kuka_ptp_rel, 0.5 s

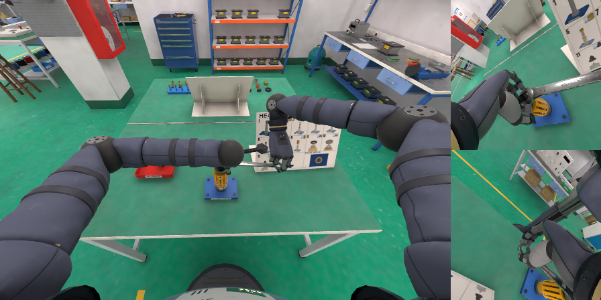R joints 92 28 -109 73 119 -105 -145, 493 -206 200, -3 -1 -100, -99 -14 3, 19, tips 15 28 124, 24 60 125, 6 64 125, -10 43 56, -22 42 51. L joints 74 16 -91 107 37 -99 102, 502 -1 184, 2 1 -100, -97 -23 -2, 24, tips 16 -20 107, 17 -73 108, 7 -45 63, -10 -43 56, -22 -42 51. Torso joints 775. Base. Head 0 48. Camera 129 0 684, 67 0 -74, 0 -100 0

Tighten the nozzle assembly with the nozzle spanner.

R: PTP_REL {A1 -0.03, A2 3.84, A3 0.96, A4 6.85, A5 1.98, A6 2.98, A7 7.98}
R: GRIP(4.1)
L: PTP_REL {A1 0.22, A2 2.09, A3 -0.46, A4 2.62, A5 -0.58, A6 3.10, A7 -3.35}
L: GRIP(8.8)
